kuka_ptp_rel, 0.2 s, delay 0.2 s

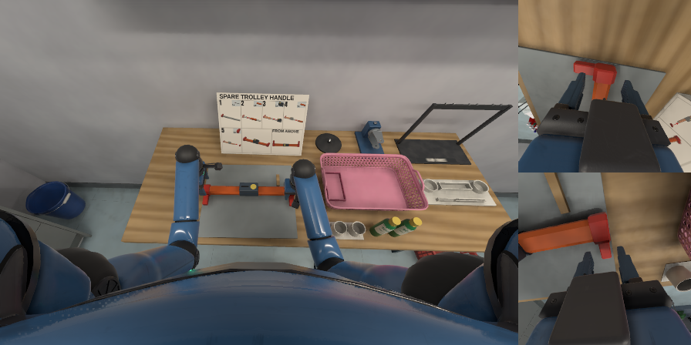R joints -12 2 103 0 -104 12, 445 -141 67, 2 0 -100, 0 -100 0, 46. L joints 4 8 99 0 -106 85, 487 246 82, 1 0 -100, 100 0 1, 68. Torso joints 787. Base. Head 1 59. Camera 99 1 847, 51 1 -86, 1 -100 0

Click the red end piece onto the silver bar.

R: PTP_REL {A1 -1.03, A2 -2.40, A3 6.66, A4 -1.17, A5 0.29, A6 0.53}
L: PTP_REL {A1 0.30, A2 -2.68, A3 6.28, A4 0.37, A5 0.68, A6 -0.14}
